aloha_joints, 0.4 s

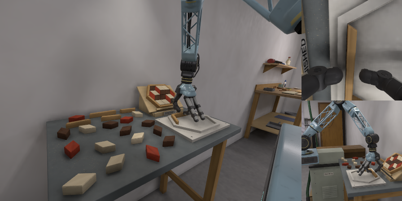R joints 3 42 -39 110 41 41 122, 591 -340 40, 3 0 -100, -99 14 -3, 24, tips 0 -26 158, 30 120 162, 0 22 160, -30 122 160. Torso joints 506. Base. Camera 183 343 295, 68 -69 -24, -70 -71 7
[0.060, 0.728, -0.676, 1.918, 0.714, 0.716, 2.121, 0.16, 0.000, -0.026, 0.158, 0.030, 0.120, 0.162, 0.000, 0.022, 0.160, -0.030, 0.122, 0.160, 0.506, 0.000, 0.000, 0.000]

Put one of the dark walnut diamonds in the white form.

[0.037, 0.682, -0.681, 1.932, 0.661, 0.730, 2.068, 0.27, 0.000, -0.033, 0.158, 0.030, 0.124, 0.158, 0.000, 0.031, 0.160, -0.030, 0.125, 0.157, 0.506, 0.000, 0.000, 0.000]
